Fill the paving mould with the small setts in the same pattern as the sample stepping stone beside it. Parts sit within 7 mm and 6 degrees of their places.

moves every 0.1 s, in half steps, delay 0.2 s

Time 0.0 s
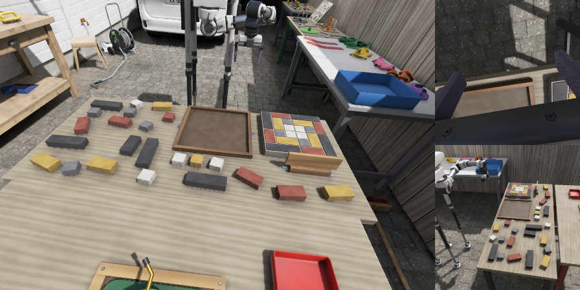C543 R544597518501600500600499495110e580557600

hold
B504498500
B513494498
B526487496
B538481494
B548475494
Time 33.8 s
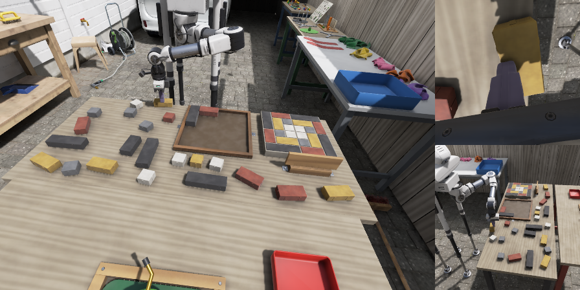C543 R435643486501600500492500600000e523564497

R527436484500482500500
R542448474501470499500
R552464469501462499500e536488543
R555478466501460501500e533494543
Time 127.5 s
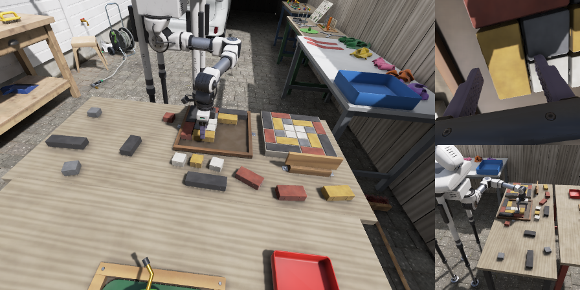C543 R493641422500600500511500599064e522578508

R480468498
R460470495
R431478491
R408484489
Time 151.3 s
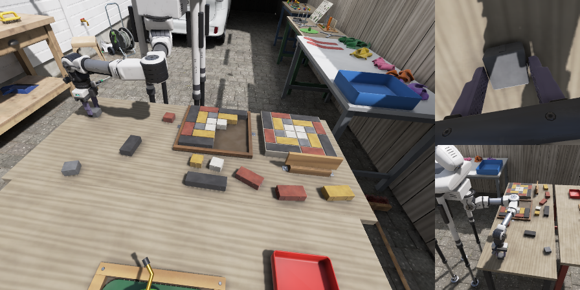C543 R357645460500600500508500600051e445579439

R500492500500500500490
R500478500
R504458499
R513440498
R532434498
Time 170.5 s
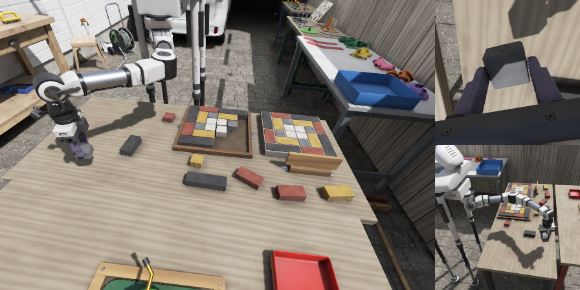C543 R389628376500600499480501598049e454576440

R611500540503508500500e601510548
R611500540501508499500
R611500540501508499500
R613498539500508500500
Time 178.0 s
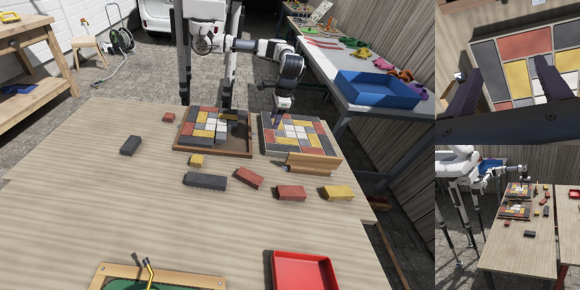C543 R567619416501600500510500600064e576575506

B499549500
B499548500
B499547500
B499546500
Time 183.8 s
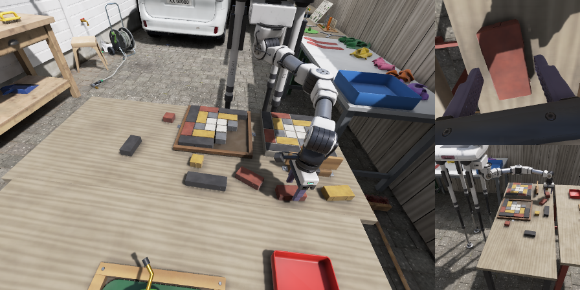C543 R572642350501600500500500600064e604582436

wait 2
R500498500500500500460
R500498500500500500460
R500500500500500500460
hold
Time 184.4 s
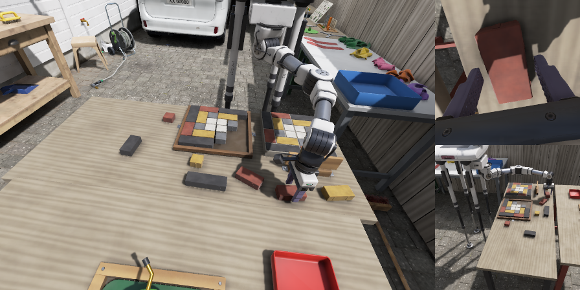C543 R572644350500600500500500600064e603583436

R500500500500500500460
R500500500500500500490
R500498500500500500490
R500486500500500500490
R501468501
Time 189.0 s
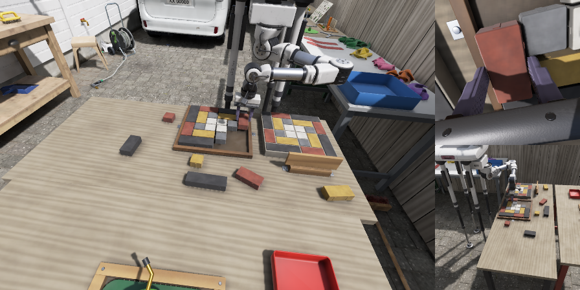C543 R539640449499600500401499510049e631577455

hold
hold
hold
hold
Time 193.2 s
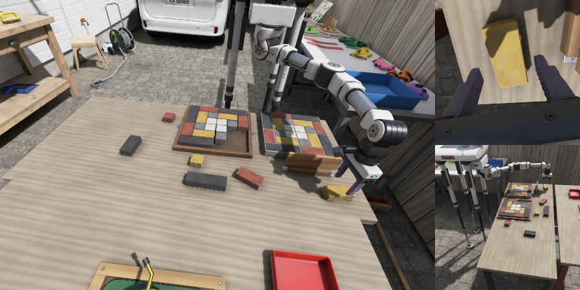C543 R615635352500600500494500600064e616578443

R501534499
R500540500
R500536500
R500526500
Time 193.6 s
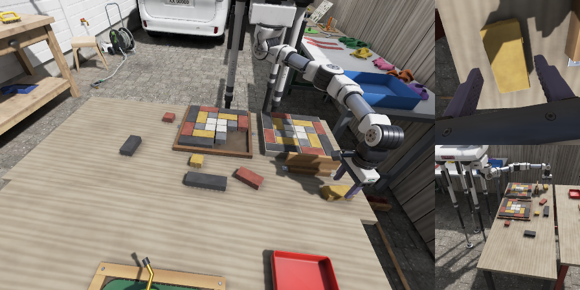C543 R616639352500600500494500600064e616579443

R500514500
hold
hold
hold
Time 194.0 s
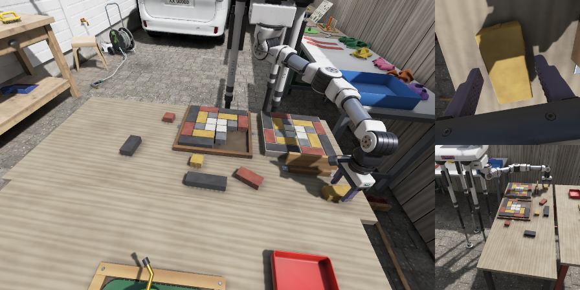C543 R616644352500600500494500600064e615582443

R500500500500500500460
R500500500500500500460
R500500500500500500460
hold
R500500500500500500460
R500500500500500500490
R500492500500500500490
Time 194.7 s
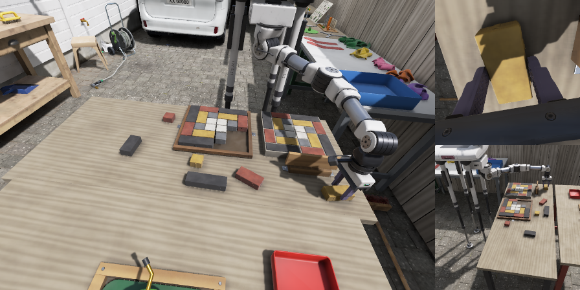C543 R616644352500600500494500600049e615582443

R500478500500500500490
R499452501500502500500
R496424504
R486404512499508501500
R469398523499518501500
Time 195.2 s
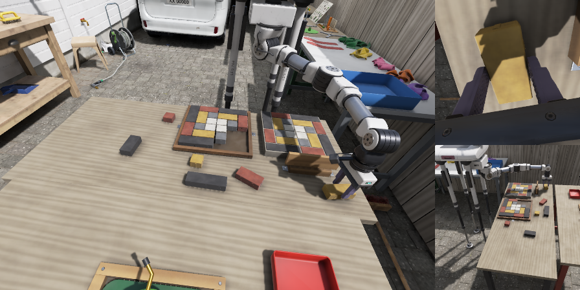C543 R615640352500600500494500600049e616580443

R451412536500528500500
R439434549500534500500
R430460555500538500500
R428480558500540500500e533500529
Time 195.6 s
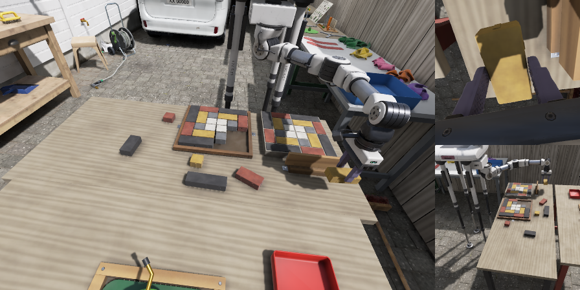C543 R611623355500600499502501600049e621571447

R426492557501540501500
R426496557501540501500
R428498558501540501500
R426500557500540500500
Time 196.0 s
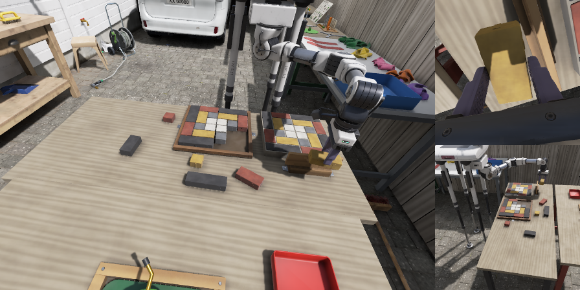C543 R597616366501600499528501596049e628570453

R426500557500540500500
R426498557501542501500
R428498558501542501500
R429498557501540501500
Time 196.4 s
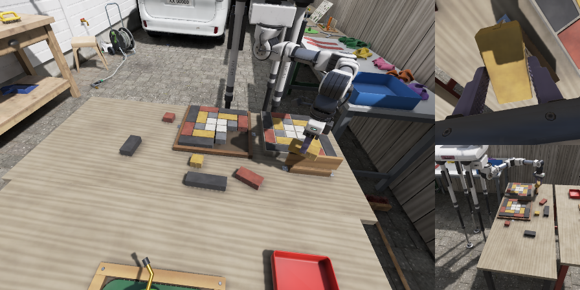C543 R581617379500600499557500582049e631570455

R428498555500538500500
R428498555500540500500
R426498557500540500500
R428498558501540501500
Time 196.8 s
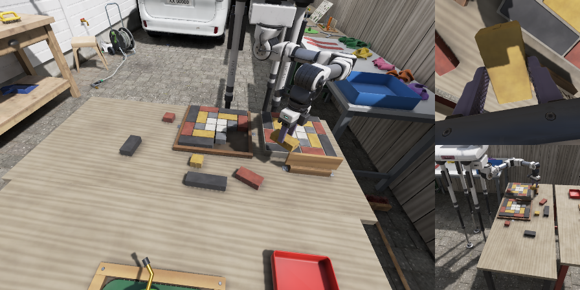C543 R568616389500600500576500566049e630570455

R429498557501540501500e480508481
R429498557500540500500
R428498555500540500500
R428500555500538500500
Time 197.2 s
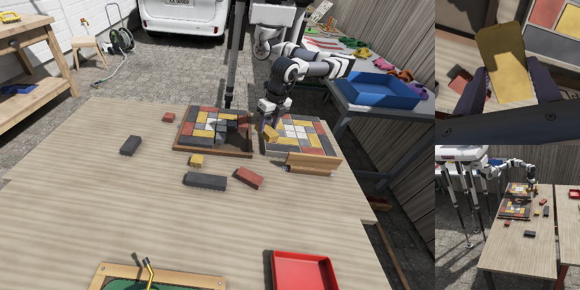C543 R552617402500600500592500539049e628571452

R428508555501538501500
R429520557501540501500
R435540551500536500500
R446560542500530500500
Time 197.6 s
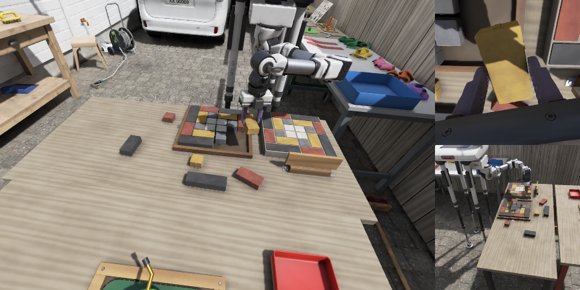C543 R537617414500600500599500512049e621571447

R464564529500520500500
R483552514
R494532506
hold
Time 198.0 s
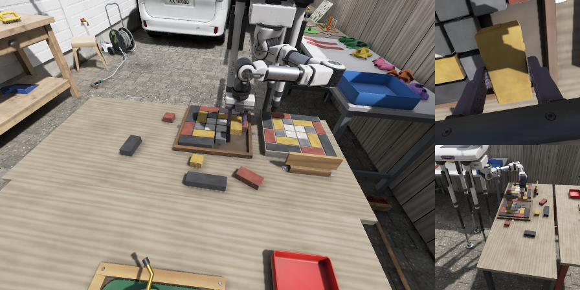C543 R526628423501600500600499490049e615576442

hold
hold
R500506500
R500514500500500503500
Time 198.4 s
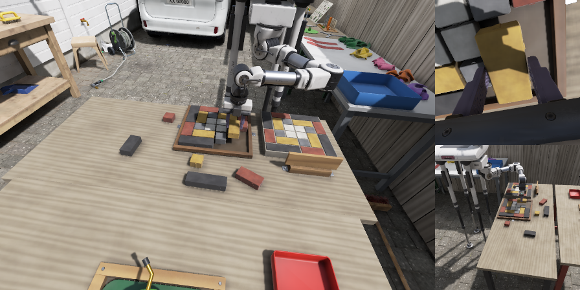C543 R525633423500600500599500489049e615578442

R500524500
R499526501
R496524507
R492518511e496518499
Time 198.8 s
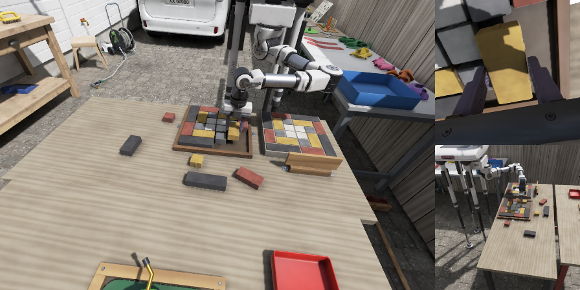C543 R525636423499600500599501489049e615580442

R493512510
R495508509
R499506504
R497506503500500500515
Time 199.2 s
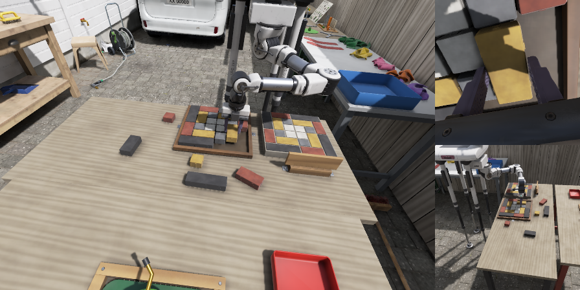C543 R524640425499600500599501489049e614584442

hold
hold
R500498500
hold
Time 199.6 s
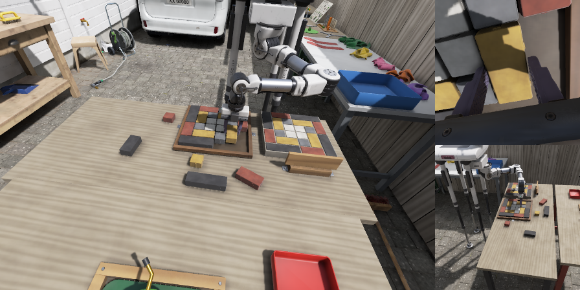C543 R524641425499600500599501489057e614584442

hold
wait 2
R500486500
R500474497
R505468483500492500500
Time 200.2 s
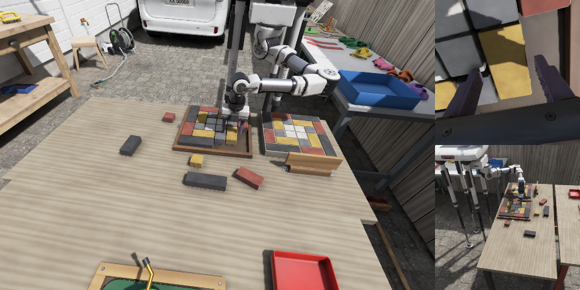C543 R524641425499600500599501489064e614584442

R511470463501480499500
R514478445501470499500
R514486433500466500500
R517492428500464500500
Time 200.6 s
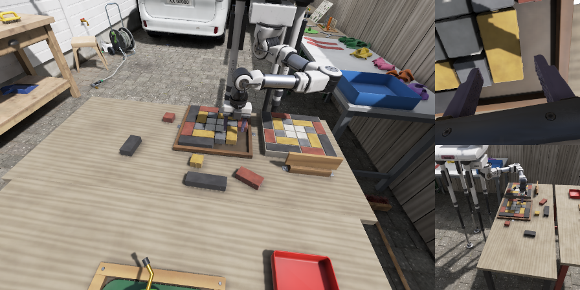C543 R525635421500600501600500498064e614581442

R517496425499462499500
R517498428499462499500
R517500428500462500500
R517500428500462500500
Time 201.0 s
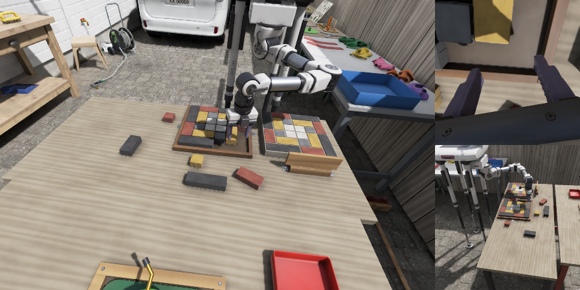C543 R528633406500600500597500524064e613579441

R517502428500464500500
R517500428499464499500e480506489
R517500428499462499500e474506486
R517502428500462500500e474498486
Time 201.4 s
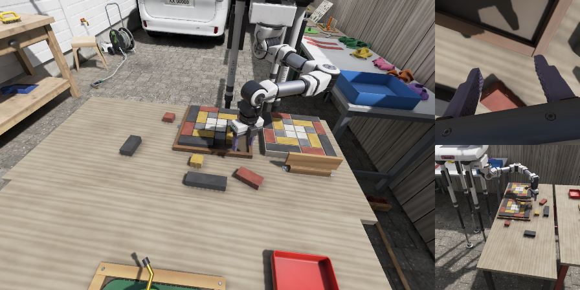C543 R531633393500600501589500546064e610578439

R517502428500462500500e470498485
R517504428500464500500e469500484
R514502430499464499500
R514506445499472499500
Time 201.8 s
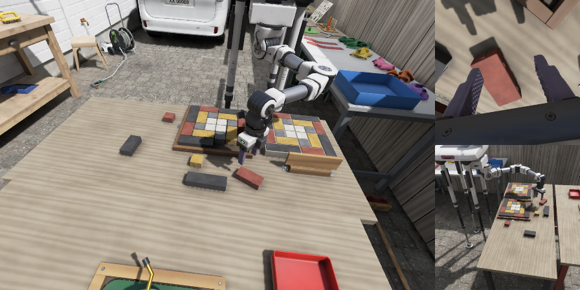C543 R535633376500600501571499570064e605579437

R508502460499480499500
R505506480500490500500
hold
hold
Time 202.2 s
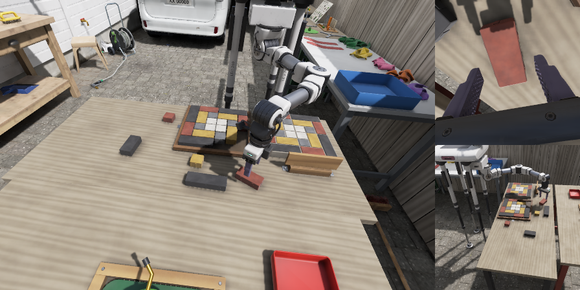C543 R537634367500600501558499581064e598579434

hold
R499510501497500500500
R497522500
R497536503
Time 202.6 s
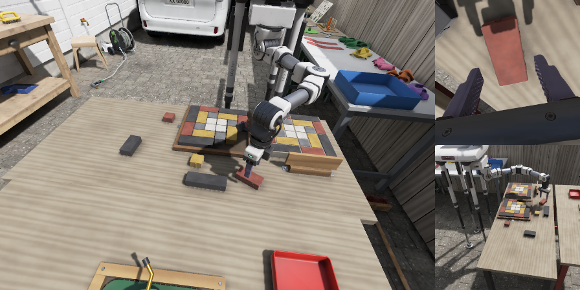C543 R537635366500600501557499582064e598579434

R499540501
R499536501
R500524500
R500512500
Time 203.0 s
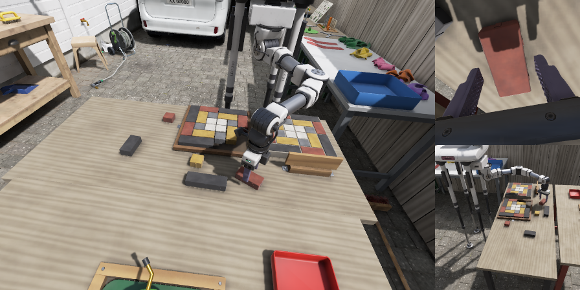C543 R537642366500600500557500582064e598582434

hold
hold
hold
R500500500499500501460
R500500500499500501460
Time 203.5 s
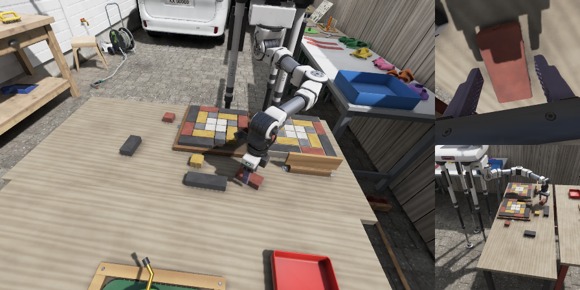C543 R537644366500600500557500582064e598583434

R500500500500500500460
hold
hold
R500500500500500500460
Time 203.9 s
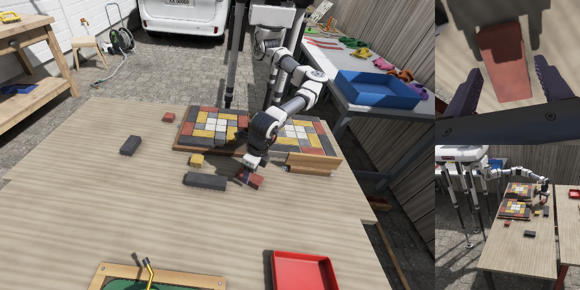C543 R537644366500600499557501582058e599583434

R500500500500500500490
R500500500500500500490
R500492500500500500490
R500480500
R497458503500498500500
R495438509500496500500
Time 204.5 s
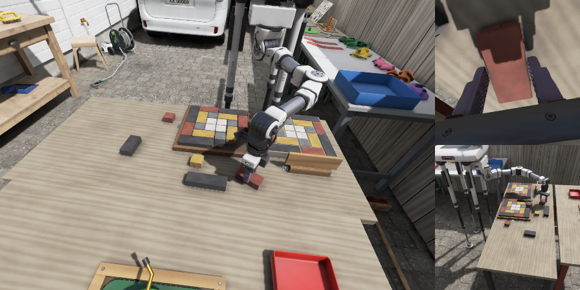C543 R537643366500600499557500582049e598583434

R485430527500490500500
R474438553500482500500
R460452576500474500500
R454470589500468500500
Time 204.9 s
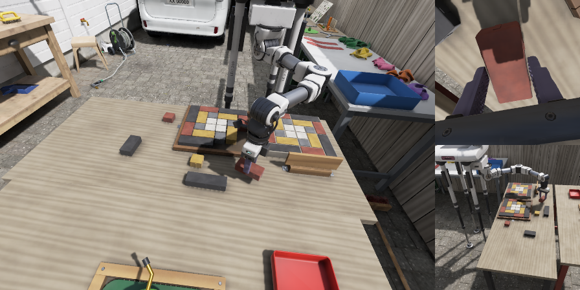C543 R535632370500600499553501585049e599578434

R450486596503464500500
R448498597503464500500e506504503
R451506594500464500500e504510501
R454512589500468500500
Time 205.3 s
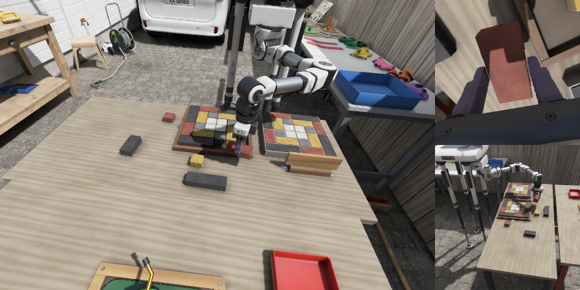C543 R526627388500600499532501595049e603575436

R463516570501474501500
R475526546503484500500
R489520520
R496510507500498500500
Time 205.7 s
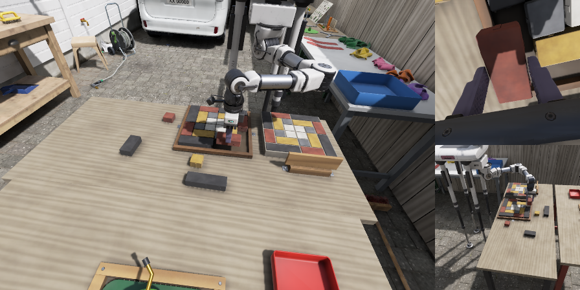C543 R517630404500600499512501599049e603577436

hold
hold
R500504497
R499512499
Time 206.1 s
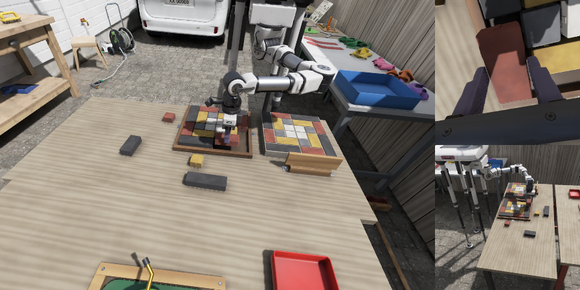C543 R517632405500600499510501599049e603578436

R500522500
R499526501
R500520506
R500510511
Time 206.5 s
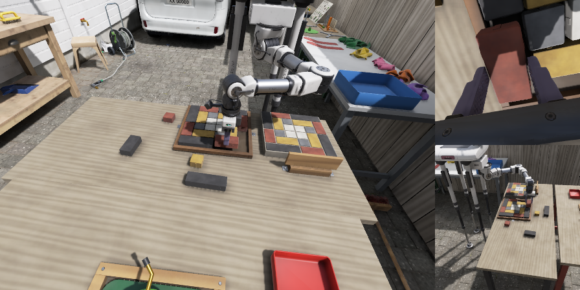C543 R516636405500600499510501599049e603579436

R499504510
R497504506
R494510503503500500500
R494512503
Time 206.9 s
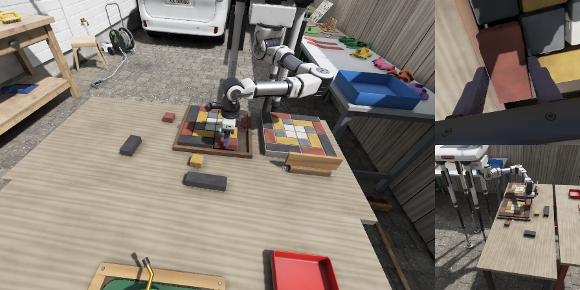C543 R516638407500600499510501599049e603581436

R497510503
R499508501500500500515
hold
hold
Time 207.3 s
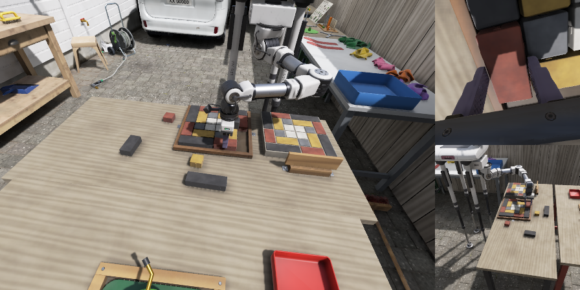C543 R516641407500600500510500599049e602582436

hold
hold
hold
hold
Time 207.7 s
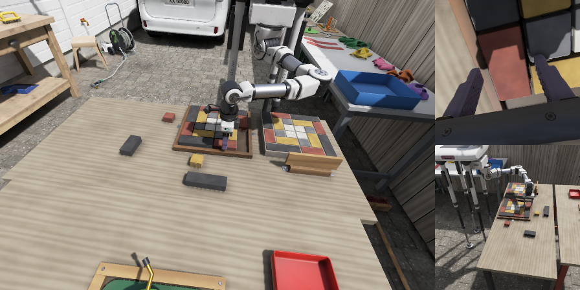C543 R515641407500600500510500599064e602582436

hold
R500488500
R500476497
R494468483
R487470465
R476478435
R469486414500502500500
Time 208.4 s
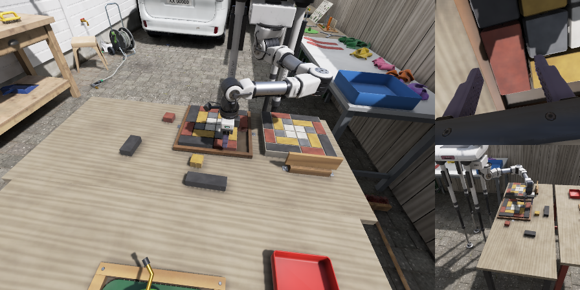C543 R515637406500600500510500599064e602580435

R464492402
R463496400497504500500
R463500397
R463502397497504500500
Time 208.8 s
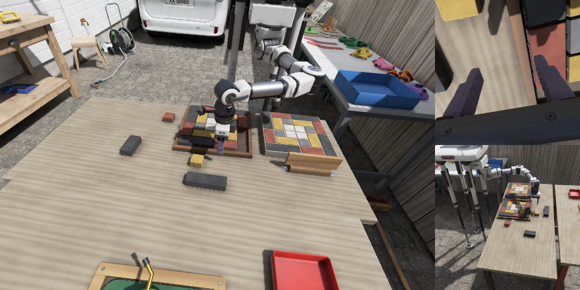C543 R509634391500600501511499599064e591578431

R464504402
R467506413
R476508435
R485508458499502499500
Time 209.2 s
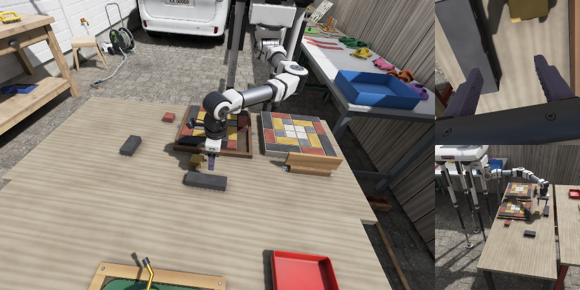C543 R501633371500600500514500599064e572577428

R494506477
hold
R501502499499500501500
hold
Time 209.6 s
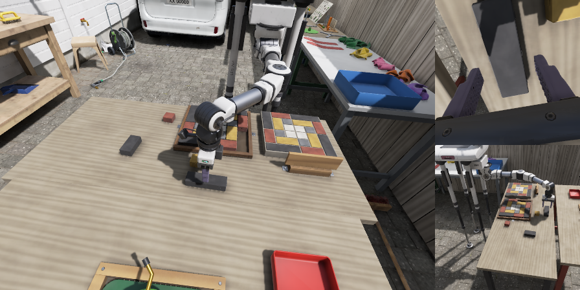C543 R498634361500600500515500599064e559577428

hold
R499510499
R497522497
R497536500
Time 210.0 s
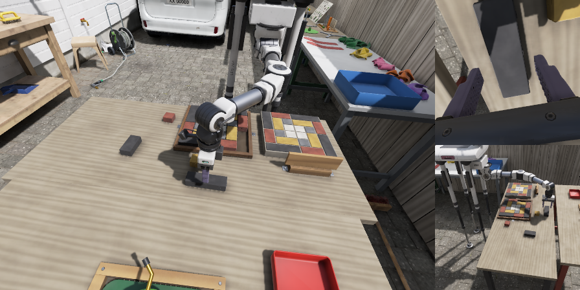C543 R498635361500600500515500599064e559577428

R497540500
R499536501
R500524500
R500512500
